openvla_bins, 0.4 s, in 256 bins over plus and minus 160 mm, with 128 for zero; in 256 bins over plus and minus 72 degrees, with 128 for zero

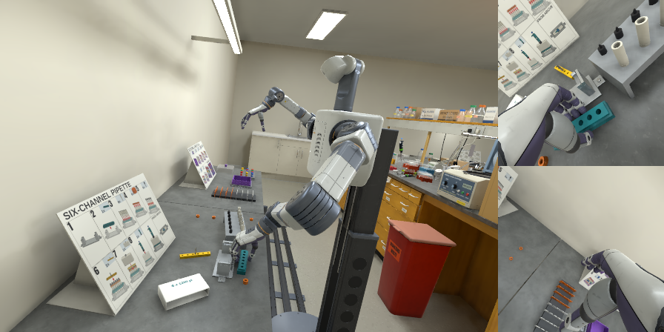R 24 -211 1424, -12 97 22, -99 -11 -4, 96, tips 15 -12 123, 21 106 124, 4 106 125, -13 107 122, -28 104 102. L -19 344 964, -11 97 22, 99 12 -5, 31, tips 15 -25 125, 21 -70 125, 4 -70 125, -12 -71 122, -28 -73 109. Base. Camera 565, 12 -97 -22

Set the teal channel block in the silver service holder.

128 128 128 128 128 128 255 128 128 128 128 128 128 128 128 128 128 128 128 128 128 128 128 130 129 128 128 128 31 128 120 125 128 132 127 128 130 128 128 132 128 128 133 128 128 128 128
